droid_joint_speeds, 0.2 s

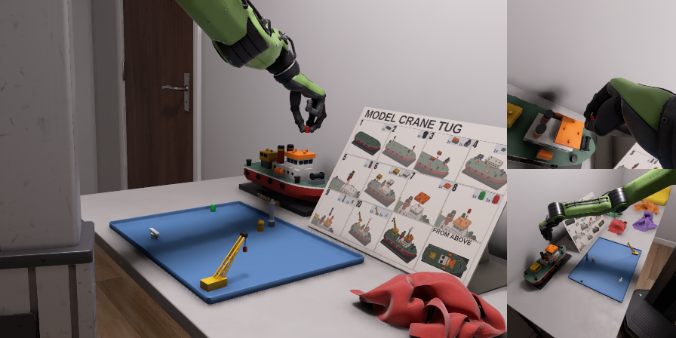R joints 31 42 53 -73 63, 499 -633 201, -3 -3 -100, 13 -99 3, 3, tips 14 37 124, 23 54 125, 6 57 125, -11 43 55. Torso joints 871. Base. Camera -801 -153 397, 94 -25 -22, -25 -97 2

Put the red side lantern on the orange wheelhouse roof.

[-0.06, 0.02, 0.09, -0.05, 0.03, 1.00, 0.000, 0.000, 0.000, 0.000, 0.000, 0.000, 0.000, 0.000, 0.000, 0.000, 0.000, 0.000, 0.000, 0.086, 0.000, -0.03]
